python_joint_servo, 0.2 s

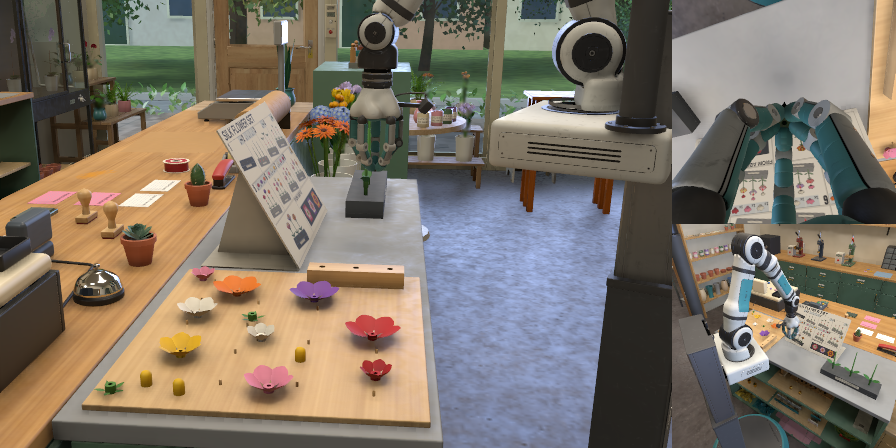R joints -18 13 132 1 35 -28, 424 122 184, 0 1 -100, 70 71 0, 10, tips 0 -12 147, 12 -3 147, 7 11 147, -8 11 146, -12 -3 147. Torso joints 822. Base. Camera -220 1408 484, 47 -83 -29, -87 -50 1
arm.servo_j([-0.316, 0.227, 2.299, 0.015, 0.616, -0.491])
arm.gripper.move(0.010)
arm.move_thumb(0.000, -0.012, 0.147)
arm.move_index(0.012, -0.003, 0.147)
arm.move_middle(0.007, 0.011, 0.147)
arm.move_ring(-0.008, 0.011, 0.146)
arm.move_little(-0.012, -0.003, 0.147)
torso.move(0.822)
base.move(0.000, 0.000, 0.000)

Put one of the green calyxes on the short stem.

arm.servo_j([-0.169, 0.241, 2.234, -0.003, 0.670, -0.440])
arm.gripper.move(0.000)
arm.move_thumb(0.000, -0.006, 0.143)
arm.move_index(0.004, -0.001, 0.142)
arm.move_middle(0.003, 0.004, 0.142)
arm.move_ring(-0.004, 0.005, 0.142)
arm.move_little(-0.003, -0.001, 0.142)
